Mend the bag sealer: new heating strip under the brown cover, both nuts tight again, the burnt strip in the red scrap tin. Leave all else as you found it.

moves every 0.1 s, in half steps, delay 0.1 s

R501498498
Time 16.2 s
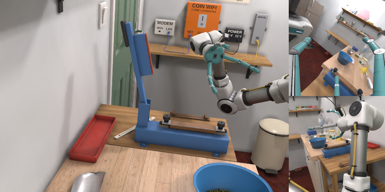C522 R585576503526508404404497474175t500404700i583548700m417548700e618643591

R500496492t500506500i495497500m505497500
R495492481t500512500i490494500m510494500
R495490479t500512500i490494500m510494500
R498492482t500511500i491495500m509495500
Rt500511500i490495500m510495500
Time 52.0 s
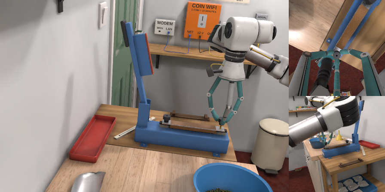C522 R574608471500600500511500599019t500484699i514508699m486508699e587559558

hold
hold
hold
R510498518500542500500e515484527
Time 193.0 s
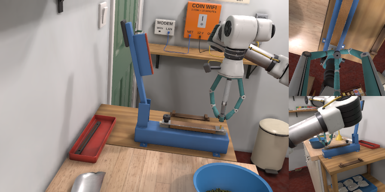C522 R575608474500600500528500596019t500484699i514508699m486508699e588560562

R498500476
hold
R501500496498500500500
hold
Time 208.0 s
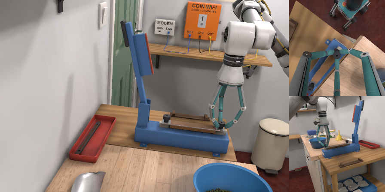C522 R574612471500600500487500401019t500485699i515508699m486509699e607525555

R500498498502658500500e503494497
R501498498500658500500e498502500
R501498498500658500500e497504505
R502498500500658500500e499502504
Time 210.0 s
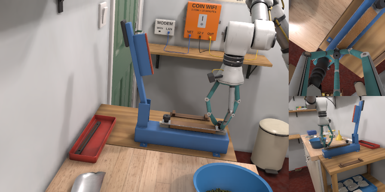C522 R574612471500600499494501600021t500483699i515508699m485508699e615516550

R501498498500368500500t500498500i502501500m499501500e445560539
R502498500500352500500t500497500i502501500m498502500
R501498498500348500500
R501498498500346500500e444574532
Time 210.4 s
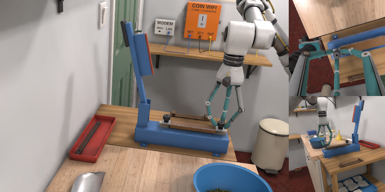C522 R574612471501600500431501572026t500480699i517510699m483510700e608523554

R501500498500344500500
R501500498500344500500e454570521
R501500498500344500500
R500498498498344500500
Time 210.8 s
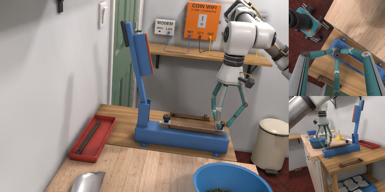C522 R574612471501600500400501494028t500480699i517510699m482510700e600535559

R501498498498344500500e460572511
R501498498500344500500
R501498498500344502500
R501500498500344502500e469564499
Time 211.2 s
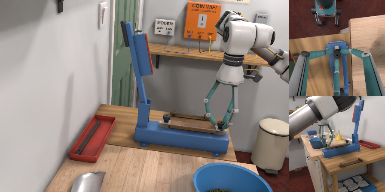C522 R574612471501600500440500420028t500480699i517510699m482510700e593546560

R501500498500346500500
R501498498500346500500e483538496
R501498498500344500500e487530497
R501498498500344502500e496510501
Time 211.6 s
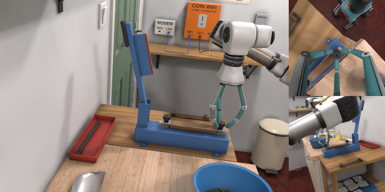C522 R574612471501600500522499402028t500480699i517510699m482510700e589555560

R501498498500344502500e496510501
R503498497500344500500e498506500
R501498498500344500500e499506502
R501498498500344500500e502496501
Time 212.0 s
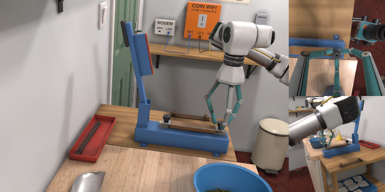C522 R574612471500600500588500453028t500480699i517510699m482510700e588557560

R501500498498344500500e499506502
R501498498498344500500t500502500i498499500m503498500e500502502
R501498498498344500500t500505500i496498500m504497500e499506504
R501498498500352502500m504497500e502496501
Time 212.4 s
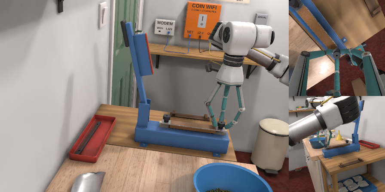C522 R574612471501600500593499537025t500481699i517509699m484509700e588557560

R501498498500390502500t500505500i496498500m501500500e502496501
R501498498500442500500t500503499i497497499m506498498
R501500498500518500500t500507497i492493496m511495496
R501500498500584500500t500506497e517464504
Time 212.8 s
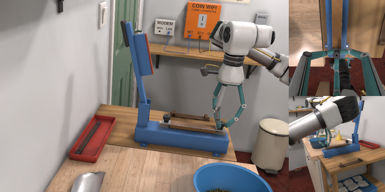C522 R574612471501600500561500579020t500484699i514509699m485508699e589556560

R501498498500628500500i493495497m509495497
R501498498500648500500m507494498e530440503
R501498498500654500500
R500498498500656500500
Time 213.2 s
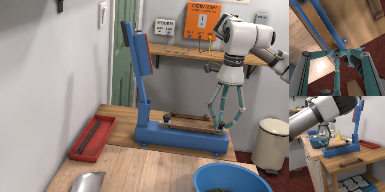C522 R574612471500600500596500527019t500484699i514507699m487509699e592549560

R501496498502658500500i492497498m506493497
R501498498502658500500i490496497m508491496
R501498498502658500500t500505499i492496498m506492497e537440491
R501498498500658500500
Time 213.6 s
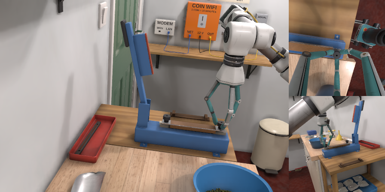C522 R574612471500600500576500435019t500484699i514508699m486508699e598538559

R501498498500658500500t500506499i492495497m507493497e545432483
R500498498500658500500t500507498i491495497m509492497
R500498500500656500500i492496497m507493497e553430473
R500498500502656500500t500506498e547442473
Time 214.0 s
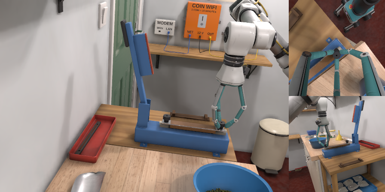C522 R574612471500600500509500400019t500484699i514508699m486508699e604529557

R500498500502658500500e529466483
R502498500500658500500t500507498i490494496m508491496e509490496
R502498500500658500500t500508498i489494496m509491496e497504505
R502498500500658500500i488494496m510490496e493508506
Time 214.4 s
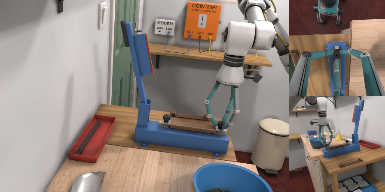C522 R574612471500600500430500429019t500484699i514508699m486508699e610522553

R502498500502658500500m509490496e498502500
R502498500502658500500e500500498
R502498500500658500500e500500500
R504498499500656500500e497504503
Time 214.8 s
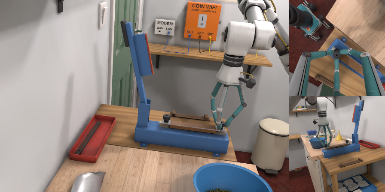C522 R574612471500600500400500509019t500484699i514508699m486508699e610522553

R504498499500656500500e493508506
R503498497500658500500i490494496m508491496e503496495
R503498497502658500500t500509497i489494496m509491496
R503498497502650500500e541456466
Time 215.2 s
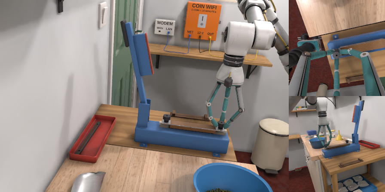C522 R574612471500600500443500582019t500484699i514508699m486507699e610522554

R501498498500608500500t500508498i490495497m507491497
R501498498500562500500t500507498i491495497m506492497
Rt500508498i490494497m507491497
Rt500507498i492495497m506492498
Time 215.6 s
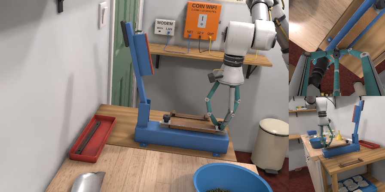C522 R574612471500600500496500600019t500483699i514508699m486507699e615516549

Ri493496497m505493498
hold
R501498496500498500500t500503499i496498499m503497499
R501498498500496500500t500500501i500500501m500500499
R501498498500468500500t500499500i501500500m499500500
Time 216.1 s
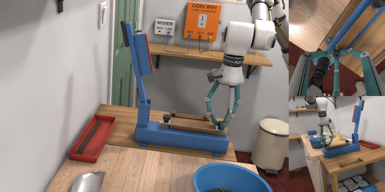C522 R574612471501600500498500600021t500483699i514508699m485508700e615516549

R501498498500424500500t500498500i501500500m499500500e467534526
R501498498500382500500t500498499i502501499m498501500
R501500498500360500500t500498500m498501500e444564540
R501500498500350502500t500499500
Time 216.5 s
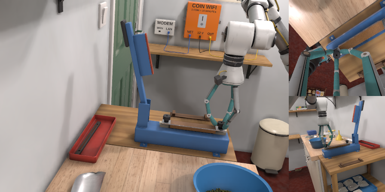C522 R574612471501600500457500590025t500480699i516509699m483508699e612520552

R501498498499346502500i501501500m499501500e444572533
R501498498498344500500i501501501m499501500
R501498498500344500500e452570523
R501498498500346500500m500501500
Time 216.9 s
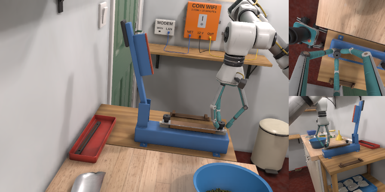C522 R574612471500600499404500526028t500480699i518510699m482509700e603531558

R501498498500346500500t500499500
R501498498500344500500e458574514
R500500498500344500500
R501500498500344500500e466566502
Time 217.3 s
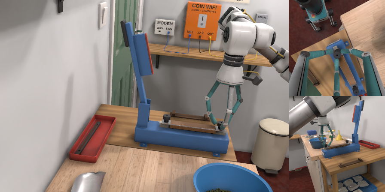C522 R574612471500600499417500444029t500479699i518510700m482510700e595542560

R501500496500344500500
R501498496500344502500
R501498498500344502500e472562496
R501498498500344500500e486534501
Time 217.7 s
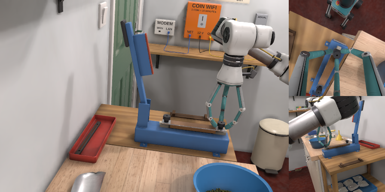C522 R574612471500600500500500400029t500479699i518510700m482510700e589555560

R501498498500346500500e492520502
R501498498500346500500e500500502
R503498497500344500500e497510503
R501498498500344500500e501500504
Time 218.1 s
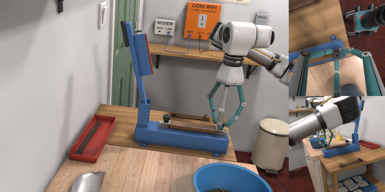C522 R574612471501600500568499427029t500479699i518510700m482510700e588557560

R503498497500344500500e498506500
R501498498498344500500e501502504
R501498498498344500500e499506504
R501500498498344500500t500505500i495497500m505498500e499506506
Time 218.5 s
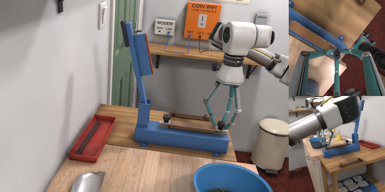C522 R574612471501600500599499516029t500479699i518510700m482510700e588557560

R501500498500344502500e498506500
R501498498500368502500t500505500i495497500m505497500e502496501
R501498498500412502500t500502499i497498498m504498498
R501498498500480500500t500505498i492494497m509495497e507486504
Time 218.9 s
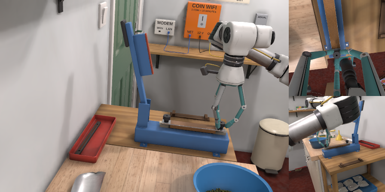C522 R574612471500600500566500576021t500483700i514509700m485508700e588557560

R501498498500554500500t500506497i492493496
R501498498500610500500t500506498i493493497m508496497e522454507
R501498498500640500500e528442506
R500498498500652500500i492495497m506495497
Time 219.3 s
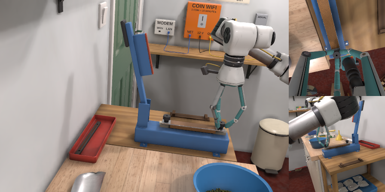C522 R574613471500600500584500555019t500483699i514507699m487509699e590553560

R500496498500656500500
R500496498500658500500t500506498i491495496m507493497
R500498498502658500500t500507498i490494496m509493497
R500498498502658500500t500508498i489492496m510492496e535442492
